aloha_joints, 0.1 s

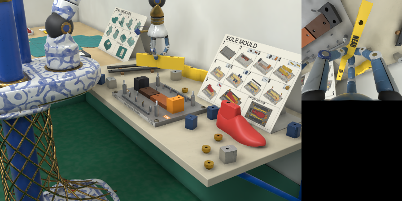R joints -12 28 -30 112 20 44 -61, 477 -88 979, 2 1 -100, 86 52 2, 12, tips 0 -18 146, 11 6 145, -10 5 144. Torso joints 591. Base. Camera -428 -1516 1487, 47 79 -40, 85 -52 -1
[-0.207, 0.483, -0.519, 1.956, 0.357, 0.774, -1.062, 0.09, 0.000, -0.018, 0.146, 0.011, 0.006, 0.145, -0.010, 0.005, 0.144, 0.591, 0.000, 0.000, 0.000]

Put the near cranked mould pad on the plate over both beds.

[-0.172, 0.427, -0.600, 2.067, 0.358, 0.735, -0.969, 0.00, 0.000, -0.005, 0.140, 0.007, -0.004, 0.140, -0.006, -0.003, 0.140, 0.591, 0.000, 0.000, 0.000]
